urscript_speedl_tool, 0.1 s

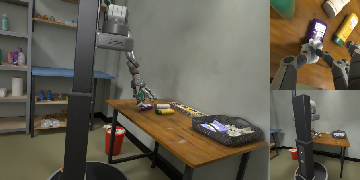R 98 331 1342, 38 93 1, 84 -34 -43, 0, tips 0 -12 177, 30 95 177, 0 11 180, -30 95 177. Base. Camera 1162, 3 19 98, 99 -13 0

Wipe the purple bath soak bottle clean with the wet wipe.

speedl(in_tool([0.053, 0.052, 0.075, 0.00, 0.00, 0.00]), a=5)
rq_move(255)
set_thumb([0.000, 0.000, 0.000])
set_index([0.000, 0.000, 0.000])
set_middle([0.000, 0.000, 0.000])
set_ring([0.000, 0.000, 0.000])
set_base([0.000, 0.000, 0.00])
